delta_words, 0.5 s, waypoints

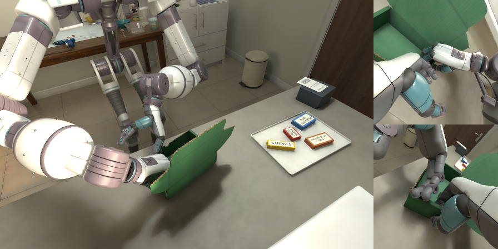R -124 610 359, 0 100 -1, 80 1 60, 5, tips 21 42 151, 30 66 154, 6 68 154. L -201 520 427, -68 30 -67, -69 -57 45, 69, tips 21 -12 153, 30 -103 154, 7 -100 154. Base. Camera 1420, -3 69 72, 100 5 0

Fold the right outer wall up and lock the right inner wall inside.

R down 4 away 1 tipaway 0 close 4t503507499i499494498m500499500 L left 2 down 14 near 1 tipaway 1 tipleft 1 open 6t500500500i500500500m494486502 B500500500
